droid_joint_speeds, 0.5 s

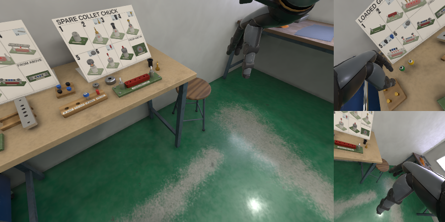R joints 71 71 -27 110 -104 102 -133, 498 -160 270, 0 0 -100, 100 0 0, 96, tips 17 -13 122, 29 106 123, 6 107 125, -18 107 121. L joints -15 74 46 72 62 -75 4, 344 823 114, 2 1 -100, -76 -65 -2, 11, tips 17 -27 123, 25 -65 125, 6 -44 75, -13 -40 67. Torso joints 549. Base. Camera 130 6 454, 69 5 -73, 7 -100 0

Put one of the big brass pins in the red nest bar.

[0.00, 0.00, 0.00, 0.00, 0.00, 0.00, 0.00, 0.00, 0.000, 0.000, 0.000, 0.000, 0.000, 0.000, 0.000, 0.000, 0.000, 0.000, 0.000, 0.000, -0.21, -0.28, 0.24, 0.16, -0.06, 0.03, -0.15, 0.89, 0.000, 0.000, 0.000, 0.000, 0.000, 0.000, 0.000, 0.000, 0.000, 0.000, 0.000, 0.000, 0.001, 0.000, 0.000, 0.000]
